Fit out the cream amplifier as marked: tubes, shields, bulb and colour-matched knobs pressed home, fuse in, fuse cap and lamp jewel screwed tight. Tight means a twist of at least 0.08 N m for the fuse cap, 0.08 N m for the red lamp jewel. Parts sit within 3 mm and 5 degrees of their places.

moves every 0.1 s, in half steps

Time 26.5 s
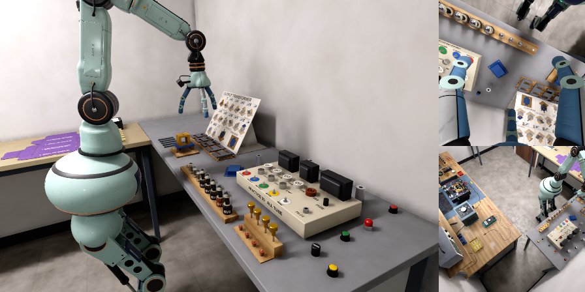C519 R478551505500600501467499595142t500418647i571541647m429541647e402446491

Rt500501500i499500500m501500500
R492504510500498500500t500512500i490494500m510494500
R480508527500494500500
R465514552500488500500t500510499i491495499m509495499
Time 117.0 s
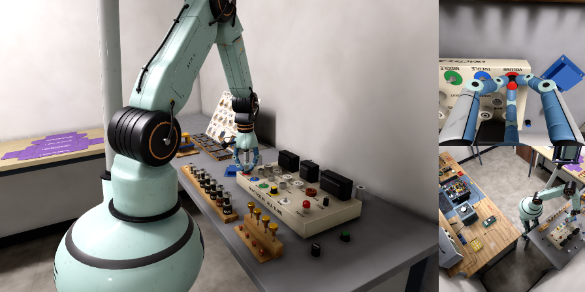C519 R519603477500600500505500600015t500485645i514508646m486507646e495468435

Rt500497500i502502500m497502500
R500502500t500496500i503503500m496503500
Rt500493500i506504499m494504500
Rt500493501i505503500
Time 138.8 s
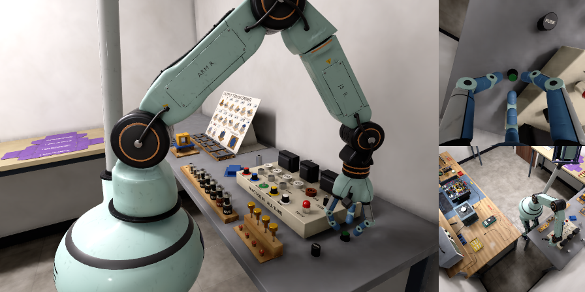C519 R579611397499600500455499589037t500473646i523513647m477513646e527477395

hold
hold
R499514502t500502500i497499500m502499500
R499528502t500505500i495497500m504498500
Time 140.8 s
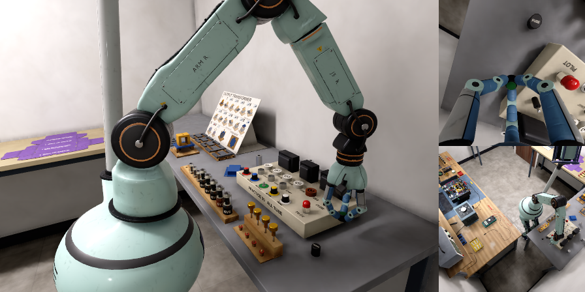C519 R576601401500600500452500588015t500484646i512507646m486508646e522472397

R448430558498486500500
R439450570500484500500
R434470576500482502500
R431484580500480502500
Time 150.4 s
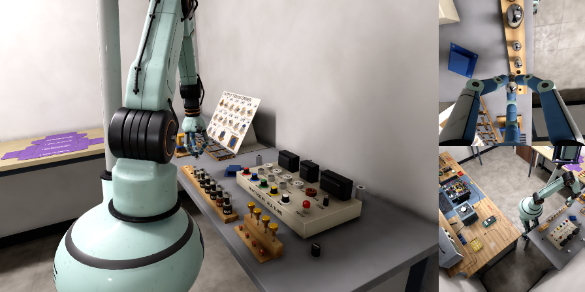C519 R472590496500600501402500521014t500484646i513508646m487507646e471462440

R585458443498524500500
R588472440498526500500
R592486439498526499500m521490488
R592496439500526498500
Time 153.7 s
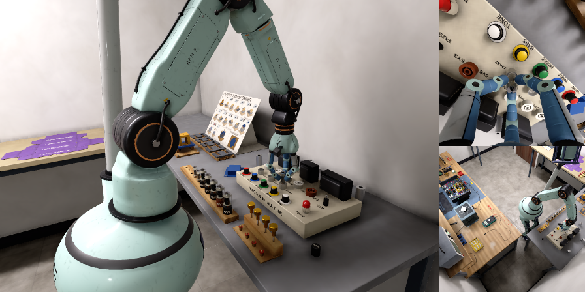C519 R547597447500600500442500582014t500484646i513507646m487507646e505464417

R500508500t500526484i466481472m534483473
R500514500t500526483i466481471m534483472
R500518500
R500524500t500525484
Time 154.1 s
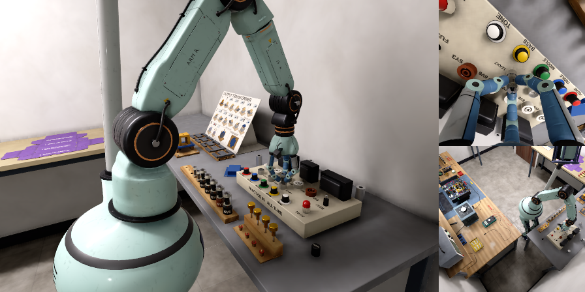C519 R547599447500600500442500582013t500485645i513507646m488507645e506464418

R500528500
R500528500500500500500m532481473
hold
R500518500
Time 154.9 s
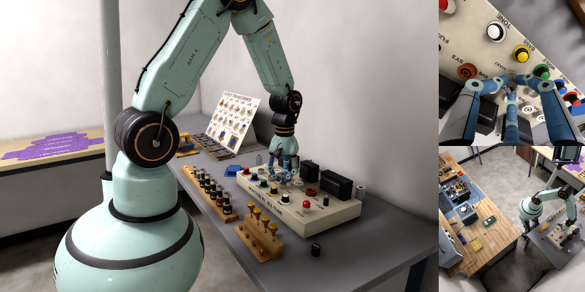C519 R547598447500600500442500582014t500485645i513507646m488507646e505464417

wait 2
R500498500t500514493i481489488m519490488
R500500500t500500499i499500500m501500500
R500502500t500498500i502501500m498501500
R500502500t500496500i503502500m497502500
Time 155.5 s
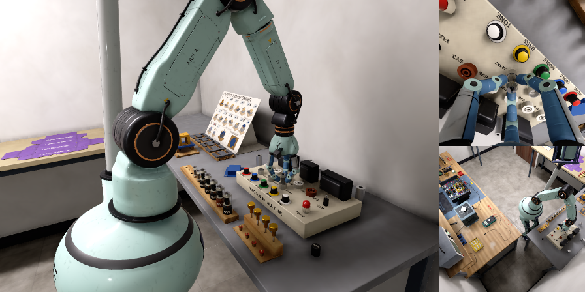C519 R547599447500600500442500582018t500482645i515509646m486508646e505464417

Rt500493501i506504500m493504500
Rt500493501i507504500m492505500
Rt500496500i505503500m495503500
R500494500t500497500i504502500m496502500
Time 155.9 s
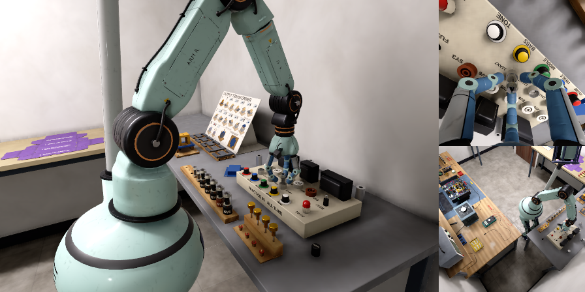C519 R547599447500600500442500582033t500476646i522512646m479512646e505464417

R500478500
R496462501t500498501
R487454507500496500500
R471456517500492500500
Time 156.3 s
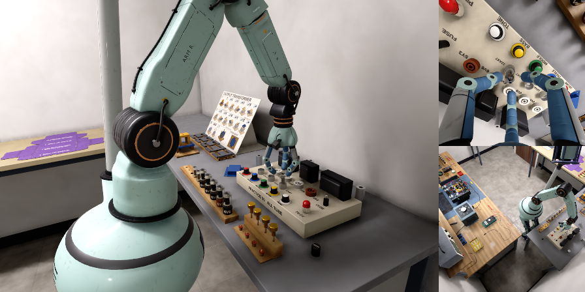C519 R545590448500600500441500581038t500473647i523513646m477513646e501461415

R444468532500484500500
R422482545500478500500
R410490553500474502500
R410496553500474502500
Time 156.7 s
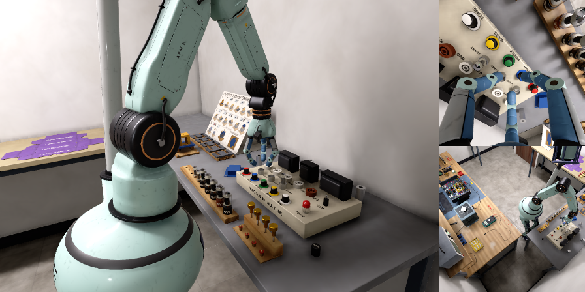C519 R528586458501600500428500570038t500473647i523513646m477513646e492456415

R410500553500474502500
R410506553500474502500
R410508554500474500500
R406508553500474500500
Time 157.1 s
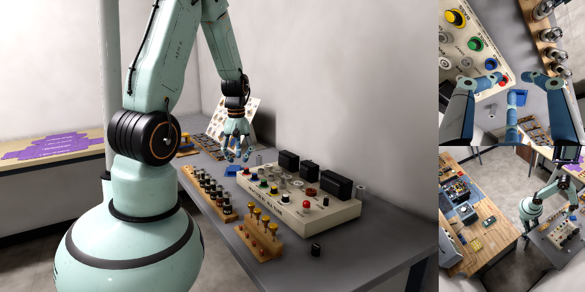C519 R508587469501600499416501554038t500473647i523513646m477513646e485455420

R406508553500474502500
R410510553500474502500
R412512554500474502500
R410514554502474501500
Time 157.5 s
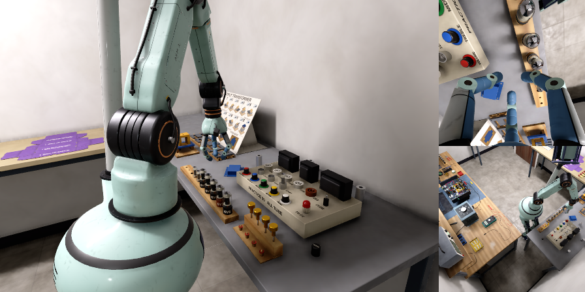C519 R488590480501600499407501537038t500473647i523513646m477513646e479457427

R410518553502474501500
R416522551500476502500
R424528545500478502500
R439534537500482502500
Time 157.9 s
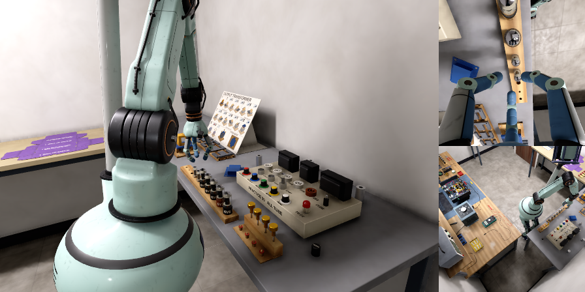C519 R470595491501600500402501520038t500473647i523513646m477513646e472461437

R466534521500490502500
R487528507502496501500
hold
R500504500
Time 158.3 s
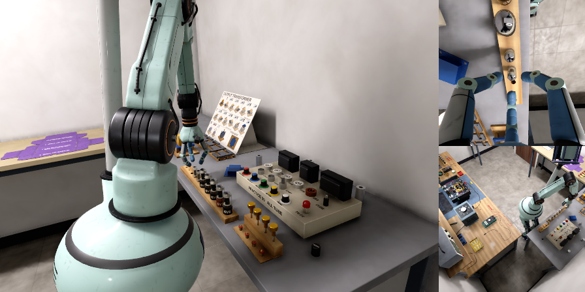C519 R467600492500600500401500517038t500473647i523513646m477513646e471465443

hold
hold
R502510500t500506500i496498501m503499501
R502524500
R500534500t500506500i496498500m504498500
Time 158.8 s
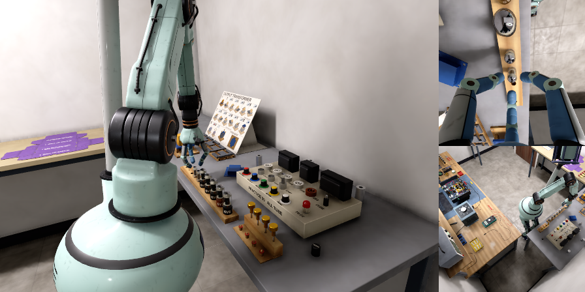C519 R468602492500600500401500517032t500478647i521512647m478512647e471466445

R500538502t500506500i494497500m505497500
R500532500t500505500i494497500m505497500
R500522500t500506500i495497500m505497500
R500510500t500506500i494497500m505497500
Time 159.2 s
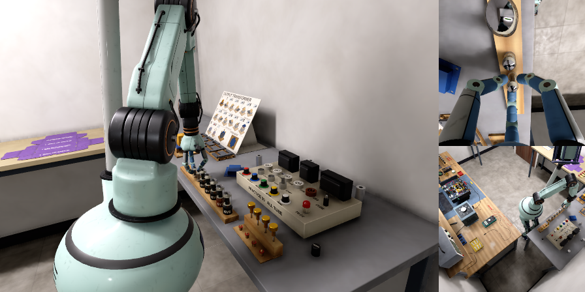C519 R467609492500600500401500517019t500484647i515509647m484509647e471470449

Rt500501500i498499500m505497500
Rt500506497i491495495m508496496
R500502500t500512493i484490490m515492491
Rt500515492i481489488m518490488
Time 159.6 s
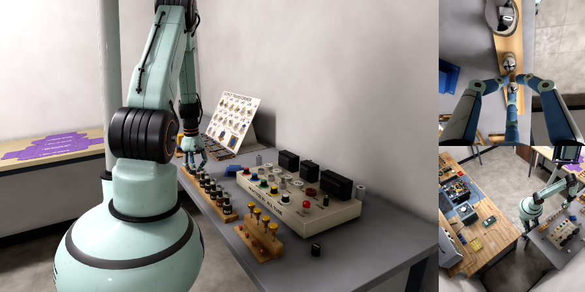C519 R468609492500600501401500517015t500486647i514508647m486508647e471470449

Rt500511494i485491491m514492492
R500498500
R500482500
R503460497
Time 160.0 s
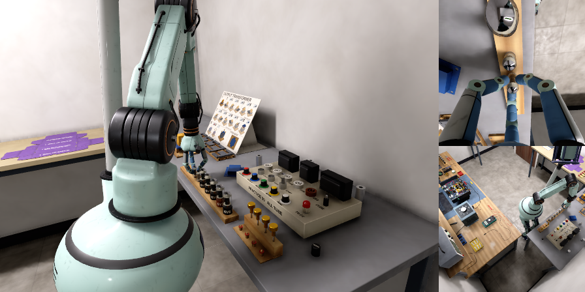C519 R468608492500600500401500517015t500486646i514508647m486508647e471469448

R517438492500504500500
R533426484498508500500
R554432475498512500500t500512494i484491490m515492491
R573444468500516500500t500513493i482489489m517491490
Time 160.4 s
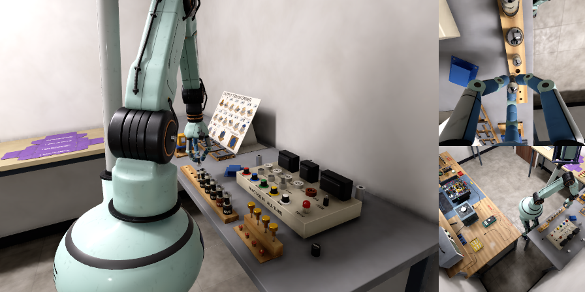C519 R475594489500600500402500522015t500486646i514508647m486508646e474461437

R584462463500518500500t500515492i480488487m519490488
R589474460498520500500i479488487
R591484460498520499500
R593492459500520498500t500515492
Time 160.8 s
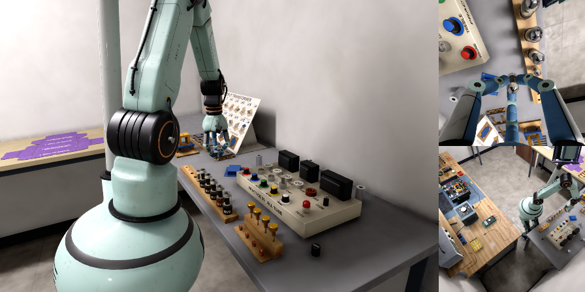C519 R494587481500600500407500536014t500486646i514508647m486508646e480457427

R593496459500522498500
R593498459500522498500
R595500459500520498500
R593502459500520500500
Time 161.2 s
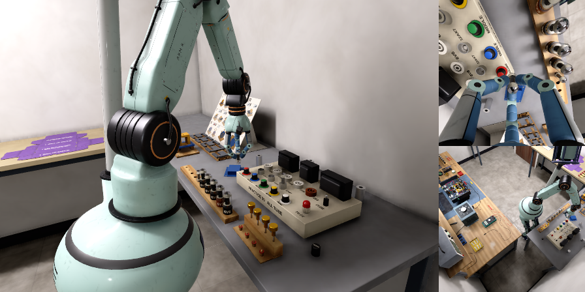C519 R514587472500600501413500550014t500486646i514508647m486508646e487457422

R593504459498522500500
R592506462498522499500
R582512464500518498500t500514493i481489488m517491489
R569516469500514498500t500515492i479488487m519490488
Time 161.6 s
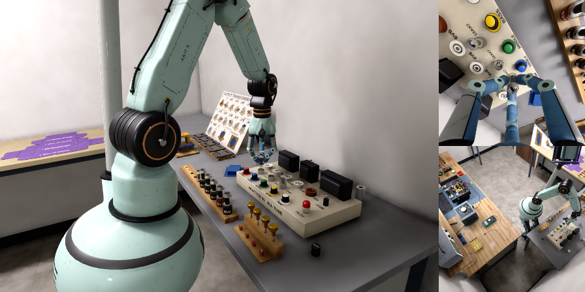C519 R533588464499600500422499563014t500486646i514508647m486508646e495460420

R545520481500510498500t500513493i482489489m516491490
R520522491t500511494i484490490m514493492
R508514498t500510495i485491491m514493493
hold
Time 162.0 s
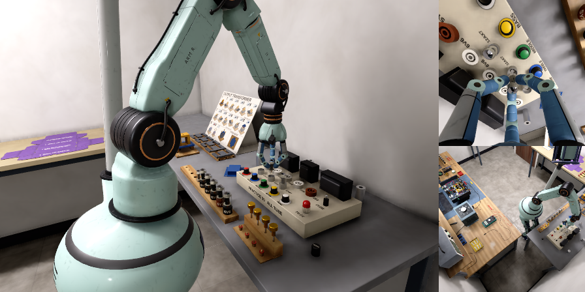C519 R540592461500600500425500566015t500486646i514508647m486508646e500462421

Rt500511495
hold
hold
R498504500
R498508500
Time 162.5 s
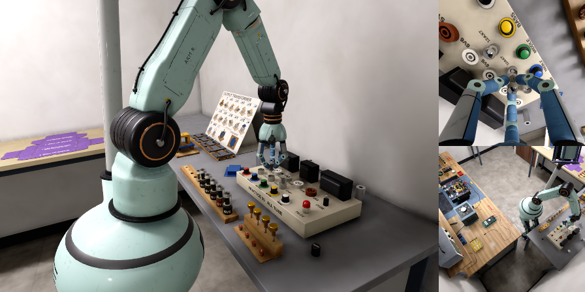C519 R540592461500600500425500566015t500486646i514508647m486508646e500462421

R500514500
R500518500
R500516500
R500510500
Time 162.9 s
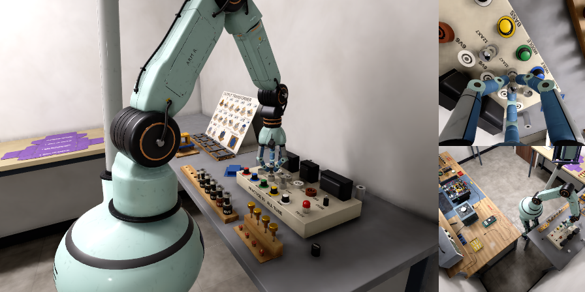C519 R540596461500600500425500566015t500486646i514508647m486508646e501464423

R500508500
R500506500
R500504500
hold
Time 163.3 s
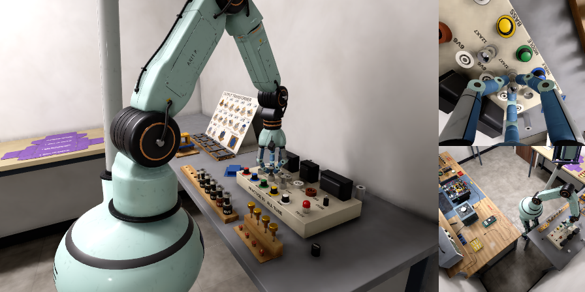C519 R540597461500600500425500566015t500486646i514508647m486508646e502465423

hold
hold
R500504500t500516491i479487486m521489487
R500508500t500520489i475485482m524487483
R500514500i474485481m525487483
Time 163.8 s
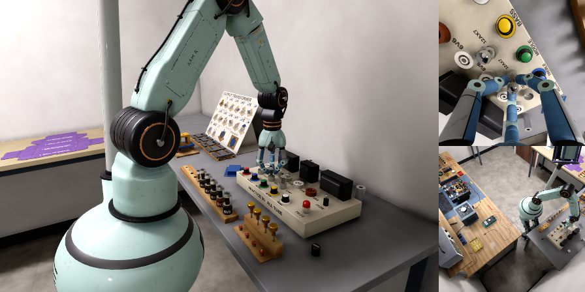C519 R540598461500600500425500566014t500486646i514508647m486508646e502465424

R500518500
R500522500t500521488i473484480m526486482
R500528500t500524485i470483477m529484478
R500528500t500526483i467481474m531482475
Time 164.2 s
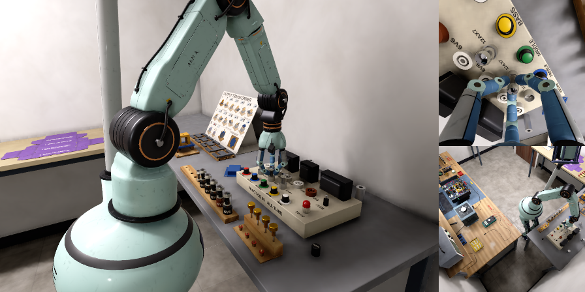C519 R540599461501600500425500566013t500487645i514508645m487508645e503466424

Rt500526483i466481473m532482474
R498518500
R498508500
R498500500
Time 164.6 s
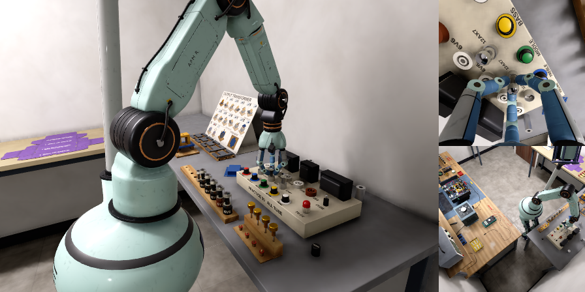C519 R540599461500600500425500566013t500487645i514508646m487508645e503466424

R498494500
R498492500
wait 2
R498496500t500514492i481489488m518490489
R498500500t500500499i499500500m501500500
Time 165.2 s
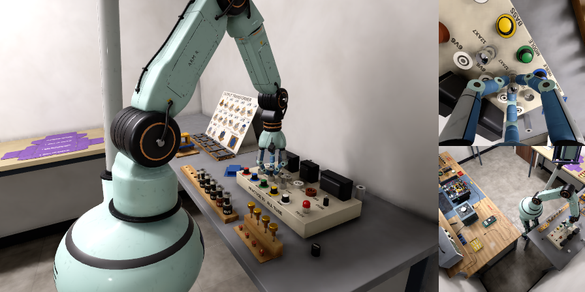C519 R540599461500600500425500566014t500486645i514508646m486508646e503465424

Rt500498500i502501500m498501500
Rt500497500i503502500m497502500
Rt500493500i506504500m494504500
Rt500491500i506504500m493505500
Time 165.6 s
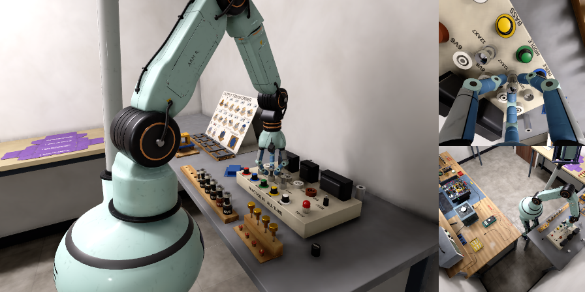C519 R540599461500600500425500566026t500480646i519511646m481510646e502465424

Rt500494500i504503500m496503500
R502494500t500495501i503502501m497502501
R502476500
R494458501i502501500
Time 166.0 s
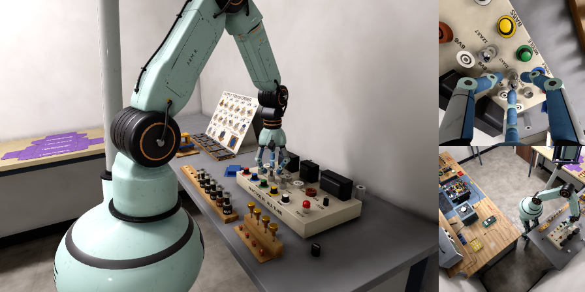C519 R540595461500600500425500566036t500474647i522513647m478513647e502464423

R481450505500496500500
R460456512500490500500
R431470523500484500500
R409484532500478500500
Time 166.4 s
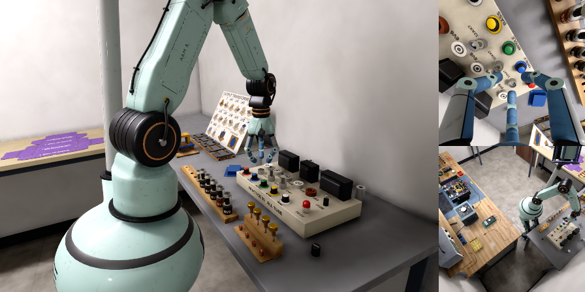C519 R528587464501600500419500559037t500473647i523513646m477513647e493458419

R399496533498474500500
R397502533499474502500
R399508534500474502500
R399510534500474502500
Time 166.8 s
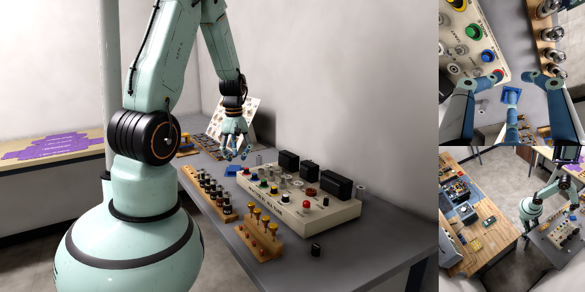C519 R506587472501600500409501542037t500473647i523514646m477513647e485456422

R397512535500474502500
R397516533500474502500
R397520535500474502500
R403526534500476502500
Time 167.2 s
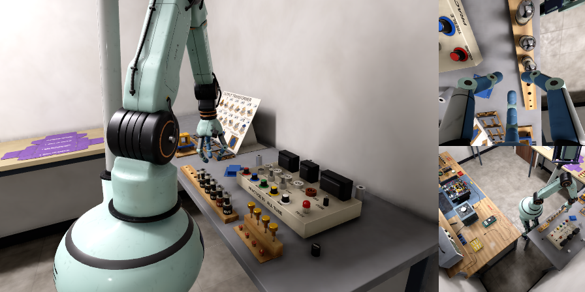C519 R484591479501600499403501524037t500473647i523514646m477513647e478457428

R416532528500480502500
R435538522502484501500
R464536513
R487528505500498502500
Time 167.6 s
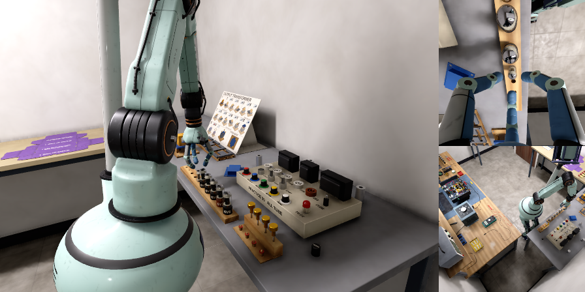C519 R472599483501600500401501514037t500473647i523514646m477513647e473461437

hold
R500504500
hold
hold
R500512502t500505500i496498500m505497500
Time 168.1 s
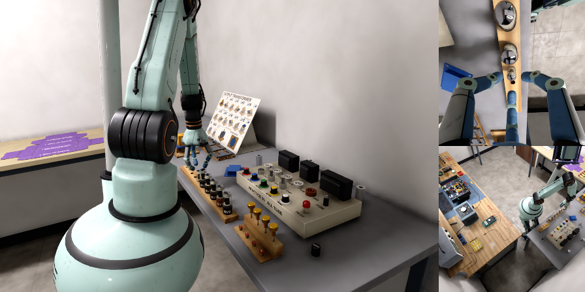C519 R472600483500600500401500514037t500473647i523514646m477513647e473462438

R502524501
R502534501t500505500i496498500m505497500
R500538500t500505500i496497500m505497500
R500530500t500505500i496497500m505497500
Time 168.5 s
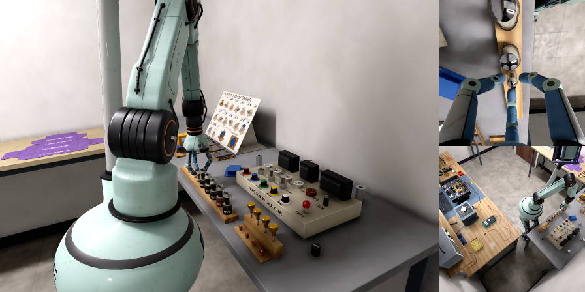C519 R472606483500600500401500514025t500480647i519511647m483510647e474466443

R500522500t500505500i496497500m505497500
R500512500t500505500i496498500m505497500
Rt500505500i495498500m501499500
Rt500504498i495497498m506497497
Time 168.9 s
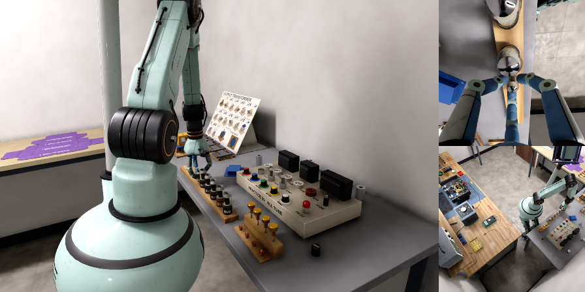C519 R472609483500600500401500514017t500484647i516509647m486508648e475468446

Rt500509495i488493493m514492492
Rt500515491i481489487m521488486
Rt500511495i486492492m515491491
R500496500t500510495m515492491
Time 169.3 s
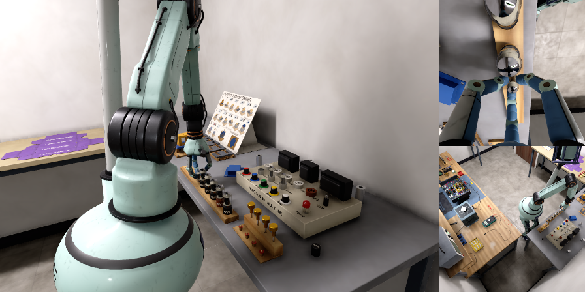C519 R472609483500600500401500514015t500485646i515508646m488507647e475468446

R502480500
R506458499
R522436497500502500500
R542426494500506500500
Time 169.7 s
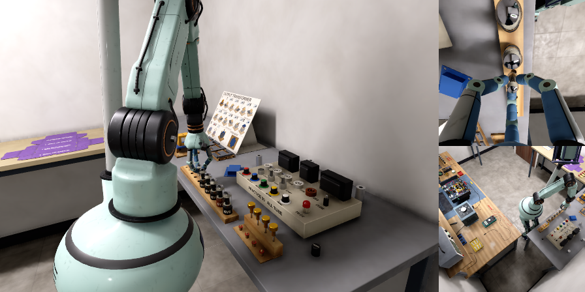C519 R474601483500600500401500515015t500485646i515508646m488507647e475463439

R568434490500510500500t500511494i485492492m516492491
R586450490500512500500t500513493i483491490m518491489
R598466489498512500500t500514493i482489489m519490488
R602478488498512500500t500515492i481489488m520489487
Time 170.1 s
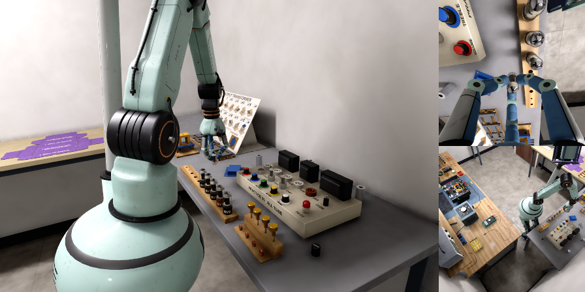C519 R491590481499600500403499523014t500485646i515508646m488507646e480458428

R606488487500514498500
R606494487500514498500
R605498485500514498500
R604502487500514498500
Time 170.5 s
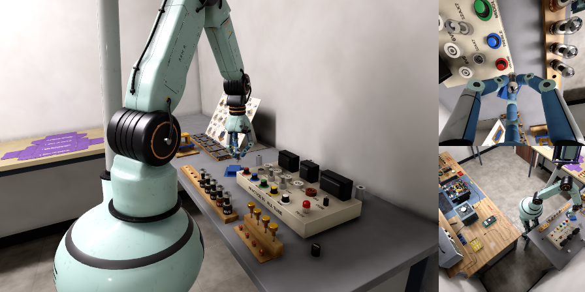C519 R515588478499600500406499533014t500486646i515508646m488507646e488459426

R594506488500514498500
R582512489500512498500
R552518494
R524522498t500512494i483490490m517491490
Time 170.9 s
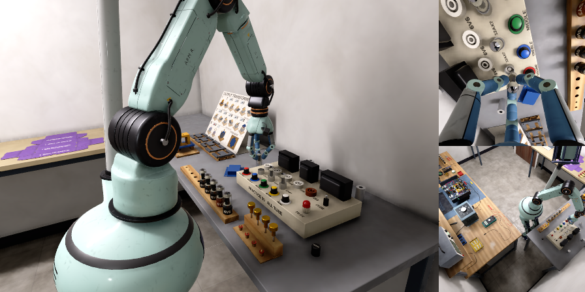C519 R532590476500600500408500540014t500486646i515508646m488507646e496464427

R508516500500502498500t500510495i485492492m515492491
R502506500i486492492m515493492
hold
hold
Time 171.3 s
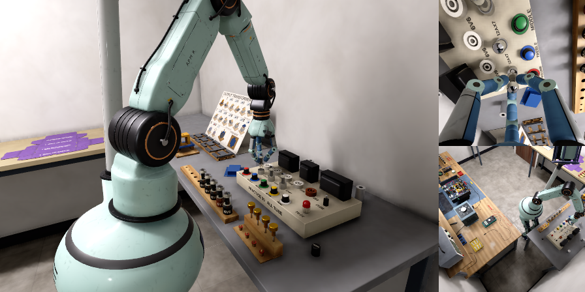C519 R533592476500600500409500541015t500485646i515508646m488507646e497465428

R499504502
R499508504
R499514502
R500520500
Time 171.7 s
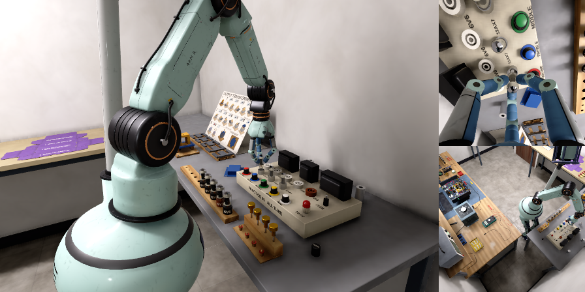C519 R533594476500600500409500541015t500485646i515508646m488507647e498466429

R500518500
R500510500
R500506500
R500506500
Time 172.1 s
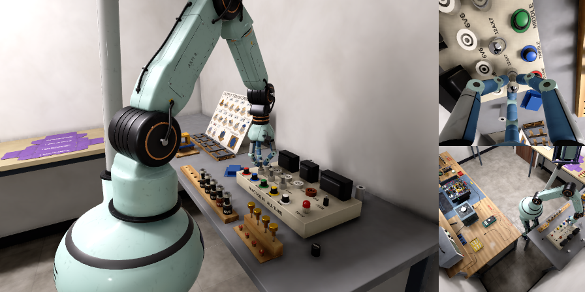C519 R533597476500600500409500541015t500485646i515508646m488507647e499467431

R500504500
hold
hold
R500504500t500515492i479488487m521489486
R500508500t500519490i475486483m525486483
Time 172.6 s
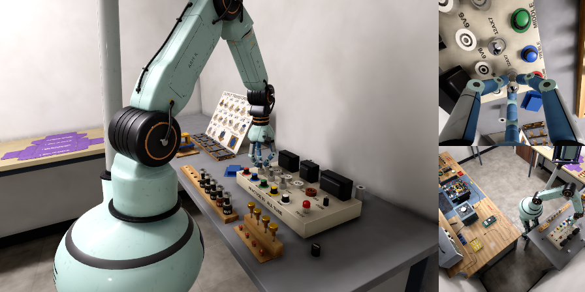C519 R532598476500600500409500541014t500485646i515508646m488507646e499467431

R500514500t500519489i475486482m525486482
R500518500
R500524500t500520489i474485482m526486481
R500528500t500523486i471484479m529483477
